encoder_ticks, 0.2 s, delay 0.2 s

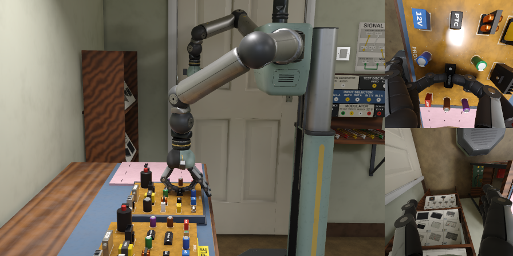R joints -18 119 15 128 -69 18 49, 390 -395 1023, 0 0 -100, 0 100 0, 126, tips 0 -75 145, 23 74 147, 0 74 147, -23 74 147. L joints 90 67 -120 103 -60 -7 -56, 438 413 792, 1 0 -100, 100 1 1, 8, tips 0 15 129, 23 -91 138, 0 -11 130, -23 -91 138. Torso joints 746. Base. Camera 409 1600 1237, -1 -98 -19, -100 0 1
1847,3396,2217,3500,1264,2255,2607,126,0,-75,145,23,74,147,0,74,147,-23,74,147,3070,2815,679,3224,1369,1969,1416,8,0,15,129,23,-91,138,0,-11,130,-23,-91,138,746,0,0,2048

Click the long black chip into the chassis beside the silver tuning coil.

1846,3396,2217,3500,1264,2254,2608,126,0,-75,145,23,74,147,0,74,147,-23,74,147,3069,2816,678,3225,1370,1968,1415,12,0,18,129,23,-91,138,0,-13,130,-23,-92,137,747,0,0,2048
